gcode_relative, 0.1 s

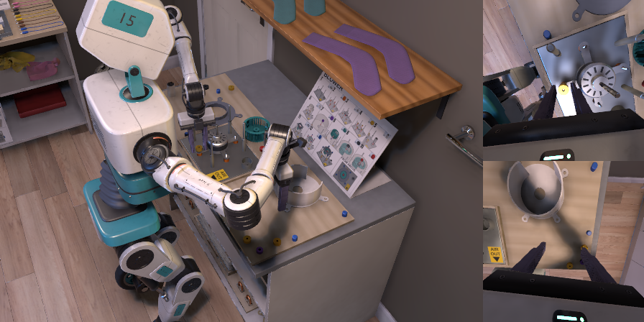R 380 -330 945, 0 0 -100, -11 -99 0, 91. L 292 84 862, 1 0 -100, 98 -18 1, 37. Base. Camera -227 -1247 2142, 34 64 -69, 89 -46 0

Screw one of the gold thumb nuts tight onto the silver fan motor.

T2 G91 G1 X0.0 Y0.0 Z0.0 A-0.2 B0.1 C12.6 S36.6
